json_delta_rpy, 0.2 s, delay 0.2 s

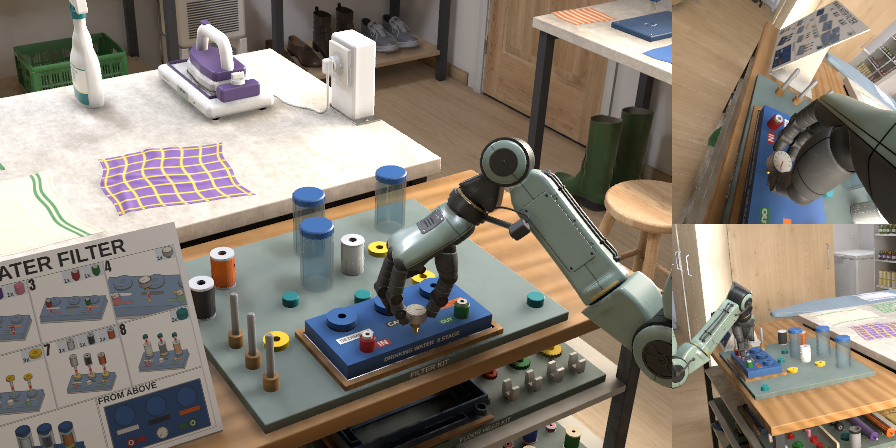R 422 242 94, 1 2 -100, 31 95 3, 25, tips 20 35 148, 31 80 150, 8 79 150, -13 51 67. Base. Camera -564 955 927, 75 -44 -49, -50 -87 0

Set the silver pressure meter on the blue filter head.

{"arm": {"position": {"x": -0.2, "y": 0.0, "z": -1.1}, "rotation": {"roll": 0.0, "pitch": 0.1, "yaw": -12.2}, "grip": 0.09}}
